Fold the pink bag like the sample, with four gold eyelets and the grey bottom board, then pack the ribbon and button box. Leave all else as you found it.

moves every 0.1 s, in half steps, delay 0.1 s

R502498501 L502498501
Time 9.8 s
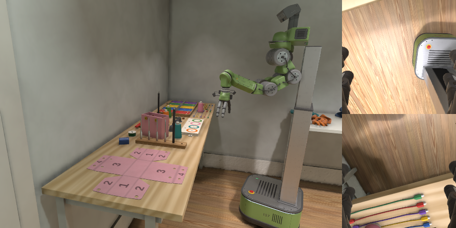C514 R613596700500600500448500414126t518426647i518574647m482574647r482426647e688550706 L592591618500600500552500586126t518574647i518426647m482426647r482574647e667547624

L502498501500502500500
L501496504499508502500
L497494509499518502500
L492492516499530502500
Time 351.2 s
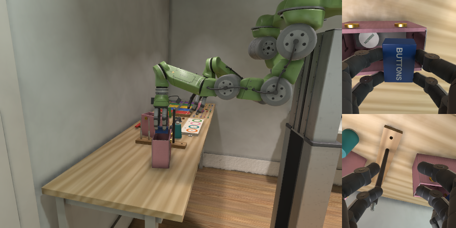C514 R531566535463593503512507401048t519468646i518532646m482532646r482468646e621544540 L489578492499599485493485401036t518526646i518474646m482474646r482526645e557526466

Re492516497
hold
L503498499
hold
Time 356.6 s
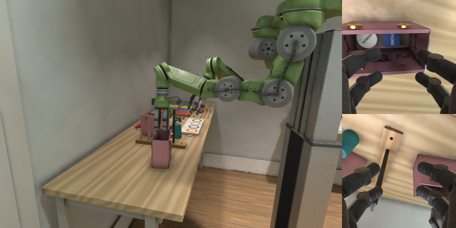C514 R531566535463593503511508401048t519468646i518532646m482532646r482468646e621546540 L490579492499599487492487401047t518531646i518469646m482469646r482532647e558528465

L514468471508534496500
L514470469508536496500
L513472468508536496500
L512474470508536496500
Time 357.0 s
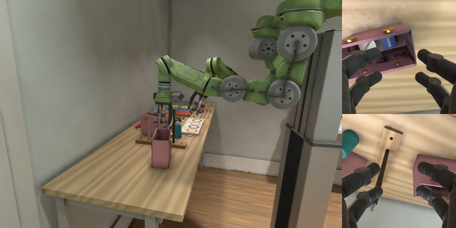C514 R531566535463593503511508401048t519468646i518532646m482532646r482468646e621546540 L492571486498600493466493406047t518531646i518469646m482468646r482532647e561527461

L514474471508536496500
L514472471508536496500e509484480
Re498504499 L511474474507532498500e510476482
L508484484503518499500e506484489
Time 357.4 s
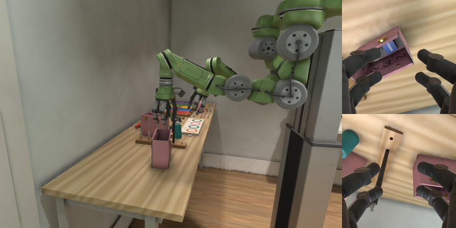C514 R531566535463593503511508401048t519468646i518532646m482532646r482468646e621545540 L494565480499600499443499418047t518531646i518469646m482468646r482532647e564525456

L506496494501506498500
hold
hold
hold
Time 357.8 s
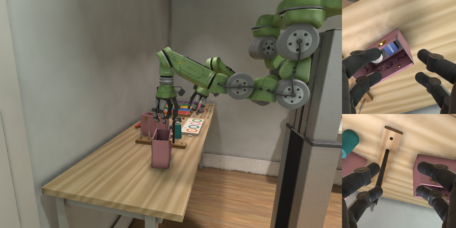C514 R531566535463593503511508401048t519468646i518532646m482532646r482468646e620546540 L495564479500600500438500421047t518531646i518469646m482468646r482532647e565523455

hold
hold
hold
hold
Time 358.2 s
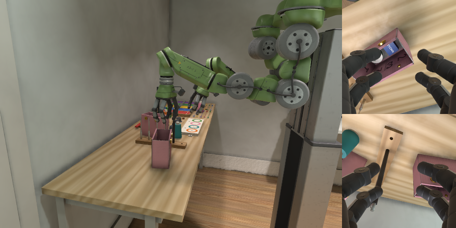C514 R531566535463593503511508401048t519468646i518532646m482532646r482468646e620546540 L495564479500600500439500421047t518531646i518469646m482468646r482532647e565523455

hold
hold
hold
hold
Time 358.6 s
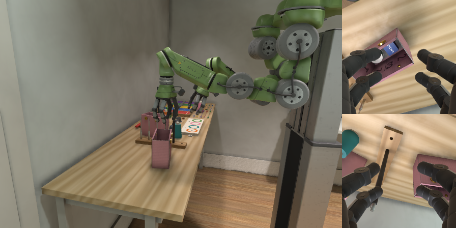C514 R531566535463593503511508401048t519468646i518532646m482532646r482468646e620546540 L495564479500600500439500421047t518531646i518469646m482468646r482532647e565523455

done
